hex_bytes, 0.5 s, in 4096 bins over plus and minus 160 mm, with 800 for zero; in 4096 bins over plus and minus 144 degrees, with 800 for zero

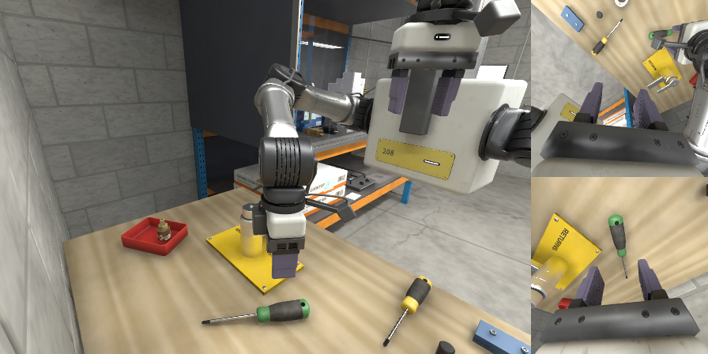R 30 284 354, 0 100 0, 12 0 -99, 55. L 228 30 387, -1 100 1, -98 -1 20, 50. Base. Camera 426, 1 36 93, 100 -2 0

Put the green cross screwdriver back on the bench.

done
